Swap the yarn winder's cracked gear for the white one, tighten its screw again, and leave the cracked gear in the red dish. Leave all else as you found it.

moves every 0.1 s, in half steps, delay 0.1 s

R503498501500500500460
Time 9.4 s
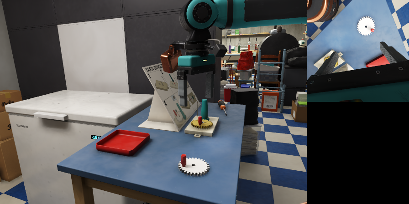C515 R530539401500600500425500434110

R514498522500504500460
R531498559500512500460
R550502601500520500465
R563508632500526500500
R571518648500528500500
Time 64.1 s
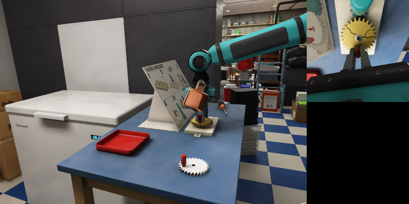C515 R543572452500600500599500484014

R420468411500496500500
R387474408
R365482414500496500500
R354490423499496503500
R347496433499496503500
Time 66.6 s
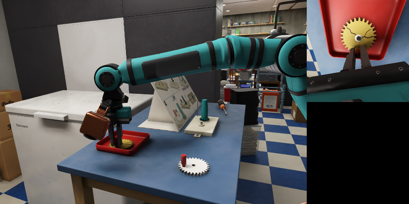C515 R465580421500600500599500490013

hold
R502500499502500499518
hold
hold
hold
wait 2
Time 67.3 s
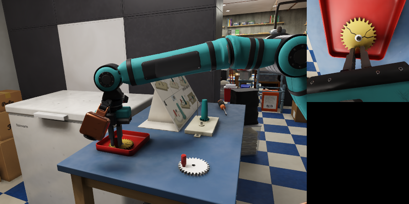C515 R465580421500600500599500490013

hold
hold
R504476500
R505446498500504500500
R524422485498522501500
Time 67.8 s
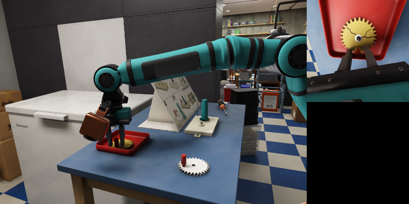C515 R465580421500600500599500490031

R554420465499550503500
R587434445501576502500
R608452434501592502500
R618472430500598500500
R621484433500600500500
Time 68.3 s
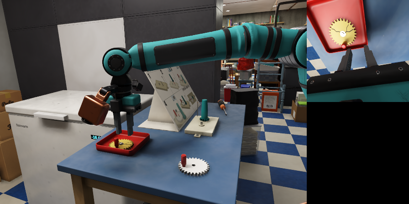C515 R476567414500600500590500456031

R623492432500600500500
R623496432500600500500
R623502432498600501500
R623506432498600501500
R618512436500594500500
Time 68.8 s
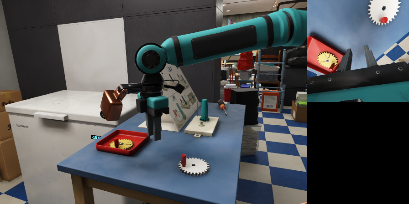C515 R500566400500600501539501408031

R606518444500584500500
R580520458500564500500
R548514474
hold
hold
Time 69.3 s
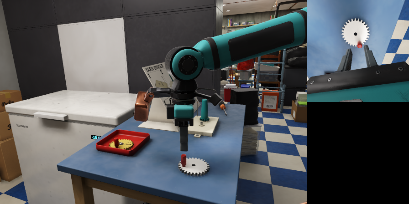C515 R519570389500600500486500401031

R504498500
hold
hold
hold
R495522498
R490544498500502500500
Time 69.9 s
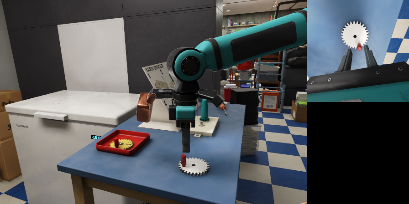C515 R520570389500600500484500401031

R490562498
R495558498
R500538500
hold
hold
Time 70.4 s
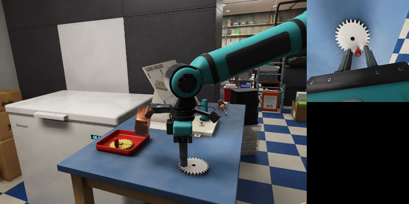C515 R518581389500600500484500401031

hold
R502498499
hold
R502498499500500500468
hold
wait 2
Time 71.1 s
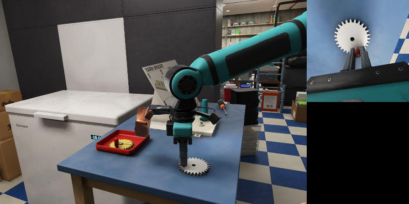C515 R518581389500600500484500401013

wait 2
R503490501
R503480501
R510464517500488500500
R523452547502468499500
R540446583504442498500
R556450615506422495500
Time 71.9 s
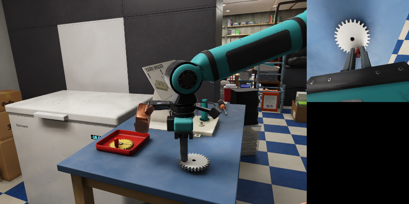C515 R519576393500600501493501400013

R565460635507408492500
R570468646507402492500
R569476649507400490500
R570480651507398490500
R570486651506398489500
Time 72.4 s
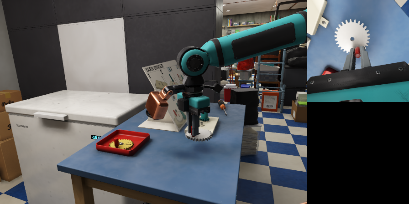C515 R531569417502600505549503413013

R572492650505398487500
R566504637505408487500
R555518613505424487500
R539526581504446489500
R522518545504470494500
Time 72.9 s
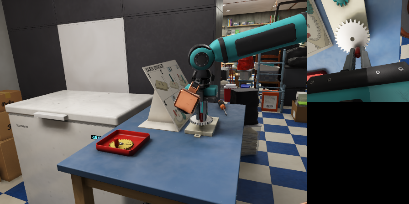C515 R544569446505599510593499464013

R511508519
hold
hold
hold
R503506503
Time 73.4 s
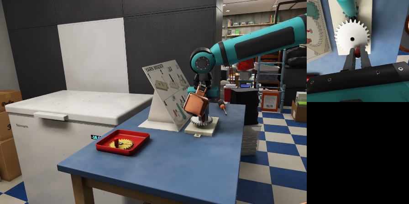C515 R546572452506599513597497476013

R502514504500498500500
R502518504
R503514503
R506508504
R507502506
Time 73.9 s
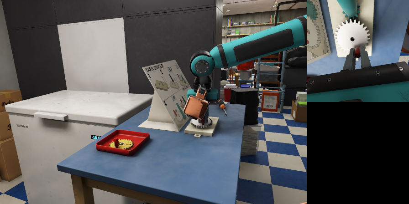C515 R546575452506599513597497477013

R505502506
R503500507
R503500503496500502500
R503500503492500506500
R503502503484500509500
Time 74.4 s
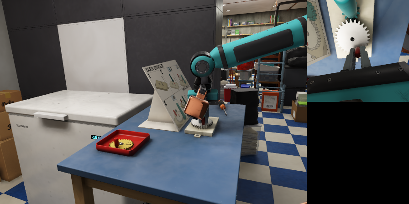C515 R547575453506599511597497477013

R503502503478502510500
R503500501482502508500
R503498501
hold
hold
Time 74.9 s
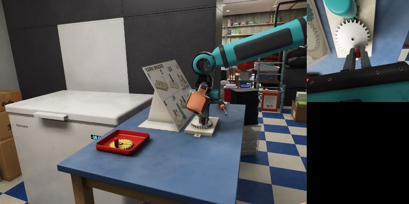C515 R547576453500600500597500477013

hold
R502500499500500500518
hold
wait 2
R499476494500498500500
R492442486
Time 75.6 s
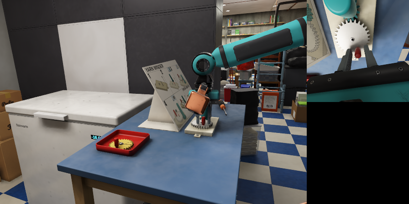C515 R547576453500600500597500477031

R464422468500492500500
R421426450500484500500
R379450436500476500500
R351476431500472500500
R340492432498470501500
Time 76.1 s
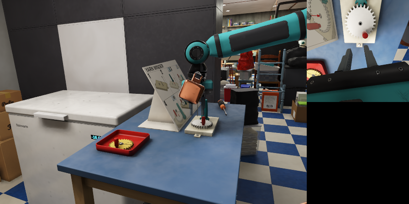C515 R536564447500600500599500484031

R335504436498470501500
R334510443498470501500
R334516447501470502500
R331518451499470503500
R331522455499470503500
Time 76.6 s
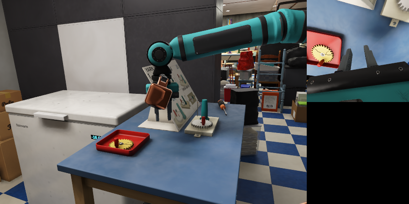C515 R503565434501600500600499505031

R338524467498472501500
R351524486500476500500
R386520496501482502500
R433512502
hold
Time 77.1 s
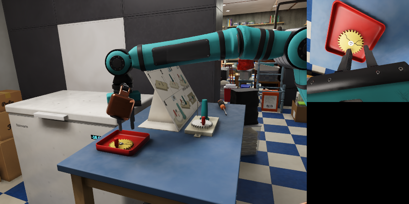C515 R471570429501600500597499523031

hold
hold
hold
R501528497500500500485
R502554495
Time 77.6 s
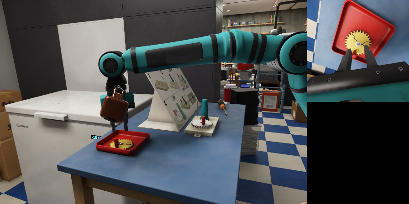C515 R467571429500600500597500525017

R501568493
R503560497
R504536498
hold
hold
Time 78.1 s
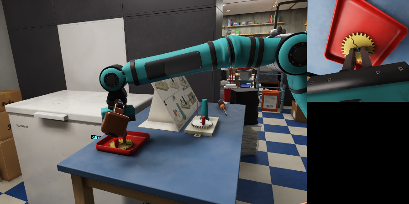C515 R467582428500600500597500525016

hold
R502496499500500500483
hold
hold
hold
hold
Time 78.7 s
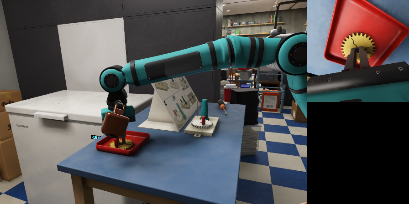C515 R467582428500600500597500525009

R503484501
R509472500
R537456494498496501500
R575448491498492501500
R611438498500484500500
R634432510500474500500
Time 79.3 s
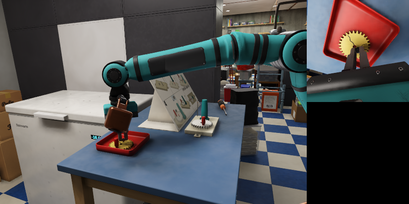C515 R471577427500600500596500527009

R644428527500466500500
R647430544500462500500
R646436557499460498500
R646442566501460497500
R644452576501460497500
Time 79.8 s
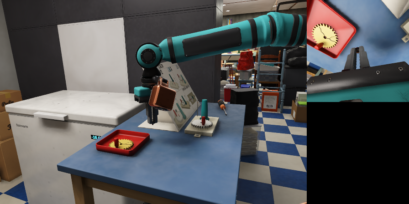C515 R499564433499600499588501547009

R644462582502464499500
R644480587502468499500
R641500590502474499500
R635532586501480497500
R623560579501486497500
